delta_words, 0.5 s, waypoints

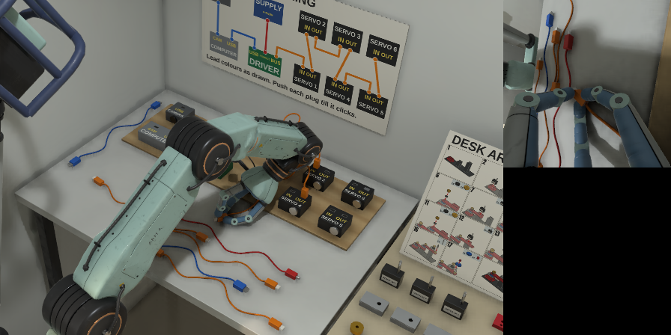R 1 1147 1193, -66 69 -31, 61 73 32, 21, tips 0 -30 143, 11 -8 142, -11 -8 142. Base. Camera 1152, 3 64 77, 100 -5 0

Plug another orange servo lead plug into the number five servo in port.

R right 0 tipaway 0 open 13t500505501i466496475m533497476 B500500500
